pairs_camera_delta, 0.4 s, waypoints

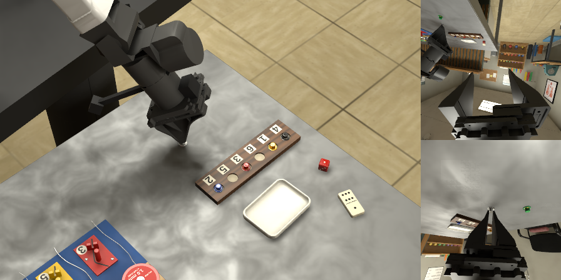R -52 -7 1210, 52 61 61, 18 -77 62, 8. L 54 -334 1281, 44 87 -21, 81 -29 50, 75. Camera 952, -1 -63 -78

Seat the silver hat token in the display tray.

R: position x=-2 y=-3 z=-4 rotation rx=+0.0 ry=-0.1 rz=+0.1 grip=-4 | L: position x=+0 y=+0 z=+0
